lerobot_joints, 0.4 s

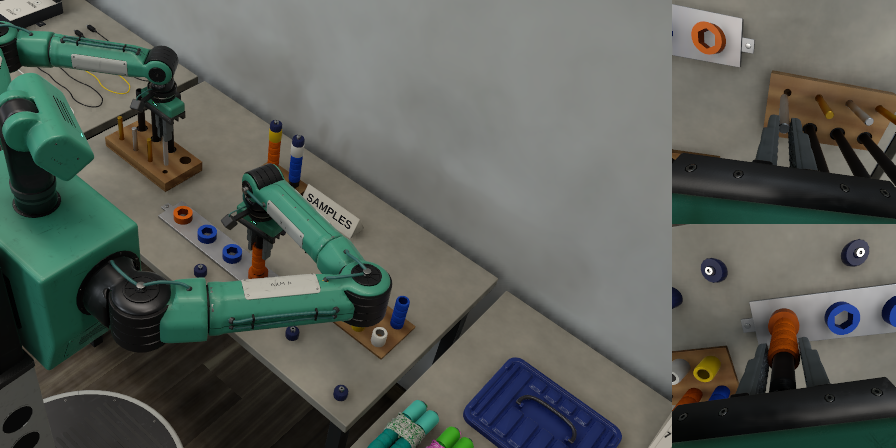R joints 88 39 -94 116 -94 87 -106, 498 -132 109, 0 -1 -100, -5 100 -1, 33. L joints 94 54 -93 107 92 -90 53, 566 275 164, 0 0 -100, 1 100 0, 12. Torso joints 597. Base. Camera -439 -969 1477, 59 40 -71, 65 -75 12
{"right_j1.pos": 88.0, "right_j2.pos": 39.1, "right_j3.pos": -93.6, "right_j4.pos": 116.2, "right_j5.pos": -93.9, "right_j6.pos": 86.7, "right_j7.pos": -105.6, "right_grip.pos": 30, "left_j1.pos": 94.1, "left_j2.pos": 53.5, "left_j3.pos": -92.6, "left_j4.pos": 106.9, "left_j5.pos": 92.3, "left_j6.pos": -89.5, "left_j7.pos": 52.8, "left_grip.pos": 11, "t1.pos": 597.3, "forward.pos": 0.0, "left.pos": 0.0, "turn_left.pos": 0.0}

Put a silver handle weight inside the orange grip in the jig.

{"right_j1.pos": 87.9, "right_j2.pos": 39.0, "right_j3.pos": -93.7, "right_j4.pos": 116.0, "right_j5.pos": -93.8, "right_j6.pos": 86.9, "right_j7.pos": -105.0, "right_grip.pos": 42, "left_j1.pos": 97.2, "left_j2.pos": 46.8, "left_j3.pos": -89.4, "left_j4.pos": 107.8, "left_j5.pos": 96.3, "left_j6.pos": -93.7, "left_j7.pos": 60.8, "left_grip.pos": 7, "t1.pos": 597.3, "forward.pos": -0.1, "left.pos": 0.1, "turn_left.pos": 0.0}
